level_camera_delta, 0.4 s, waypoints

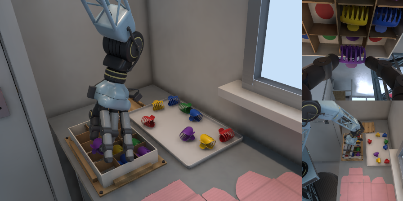R -181 428 617, -34 91 -24, 54 -1 -84, 44, tips 0 -36 176, 30 122 160, 0 31 178, -30 121 160. Base. Camera 527, -4 46 89, 100 8 0

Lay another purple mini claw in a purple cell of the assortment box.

R501504500501500500497t500501499i500500500m500498500 B500500500
